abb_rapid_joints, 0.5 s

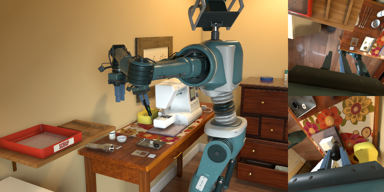R joints 84 23 -100 66 -87 96 141, 512 -188 946, -27 -18 -95, 95 -18 -24, 25. L joints 91 77 -79 123 97 -100 46, 358 328 1095, 1 0 -100, 1 -100 1, 24. Torso joints 469. Base. Camera -365 1397 1382, 48 -85 -21, -87 -49 -2
T_ROB_R: MoveAbsJ [84.1,23.5,-99.7,65.6,-86.9,95.5,141.2], vmax, fine, tool0;
T_ROB_R: g_MoveTo 25.3;
T_ROB_L: MoveAbsJ [90.9,77.2,-78.9,122.5,96.6,-99.5,46.3], vmax, fine, tool0;
T_ROB_L: g_MoveTo 24.3;
Set_torso [469.1];
Set_base [0.0,0.0,0.0];

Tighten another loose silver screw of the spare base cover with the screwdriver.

T_ROB_R: MoveAbsJ [84.3,24.1,-99.6,66.6,-87.1,95.4,158.7], vmax, fine, tool0;
T_ROB_R: g_MoveTo 0.3;
T_ROB_L: MoveAbsJ [90.9,77.2,-78.9,122.6,96.6,-99.5,46.3], vmax, fine, tool0;
T_ROB_L: g_MoveTo 24.8;
Set_base [-0.2,-0.1,0.0];
